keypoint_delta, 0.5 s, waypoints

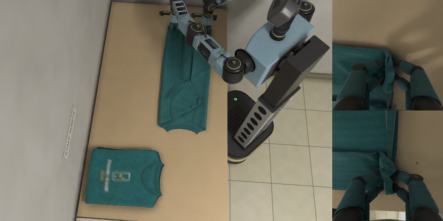R 252 1636 1203, 0 100 -5, 8 5 100, 2, tips 19 -10 129, 19 8 129, -19 9 129, -19 -10 129. L 73 1636 1218, -1 100 -5, 7 5 100, 2, tips 19 11 129, 19 -7 128, -19 -9 128, -19 10 129. Base. Camera 1651, 1 92 38, 100 -1 0

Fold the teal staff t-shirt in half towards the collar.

R500486498500500504500500496t500520489i500469478m500468478r500532479 L500486498500500496500500504t500479489i500529481m500530480r500468478 B500500500
